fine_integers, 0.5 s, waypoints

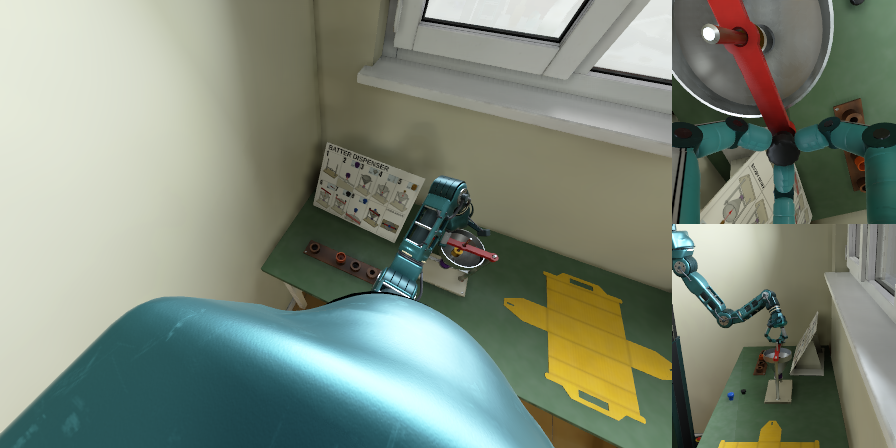R 563 -73 240, 0 0 -100, -70 72 0, 23, tips 0 -20 135, 17 10 135, -17 10 135. Base. Camera 88 35 875, 46 26 -85, 50 -87 0
56256,-7311,23955,11815,-29090,-15,2323,0,-2045,13535,1656,956,13544,-1747,1008,13524,0,0,0

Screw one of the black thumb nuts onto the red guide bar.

57789,-5914,23807,12963,-28609,17,3770,0,-2751,13639,2465,1377,13564,-2301,1340,13520,7,0,-4
